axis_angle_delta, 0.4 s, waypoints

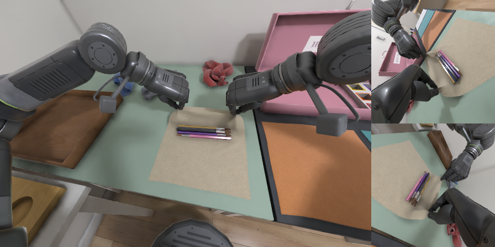R 532 -60 842, 34 0 -94, 0 100 0, 0, tips 14 39 125, 17 52 126, 6 44 63, -10 43 56, -22 42 51. L 531 112 843, 34 0 -94, 0 100 0, 0, tips 14 -39 125, 17 -52 126, 6 -45 63, -10 -43 56, -22 -41 51. Base. Head 12 32. Camera 261 18 1117, 59 17 -79, 19 -98 -7

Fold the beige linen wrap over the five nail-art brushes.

right position: -4.2 -0.1 -0.1; rotation: -0.01 -1.00 0.04 12.8; gripper: 0.1; thumb: 0.4 2.5 -1.0; index: 0.4 -2.4 -1.1; middle: 0.0 0.0 0.0; ring: 0.0 0.0 0.0; little: 0.1 -0.1 0.1
left position: -4.2 0.0 -0.1; rotation: -0.03 -1.00 0.00 12.6; thumb: 0.3 -2.6 -1.1; index: 0.4 2.4 -1.1; middle: 0.0 0.0 0.1; ring: 0.0 0.0 0.0; little: 0.0 0.0 0.0
base: -0.1 0.0 0.0
head: -0.2 -0.2
